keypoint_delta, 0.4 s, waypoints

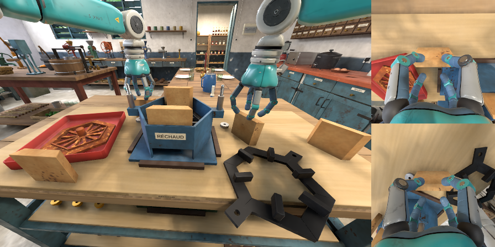R 184 159 325, 0 100 0, -32 0 -95, 48, tips 0 -31 123, 30 0 123, 0 30 123, -30 0 123. L -170 159 468, -1 100 0, 75 1 66, 48, tips 0 31 123, 31 0 123, 0 -31 123, -31 0 123. Base. Head 6 32. Camera 269, 0 52 85, 100 0 0

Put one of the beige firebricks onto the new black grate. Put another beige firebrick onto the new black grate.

R500530501497501485503500511t500507498i490500498m500491498r509500498 L501530501490500491511500508t500493499i490500498m500510498r509500499 B500500500
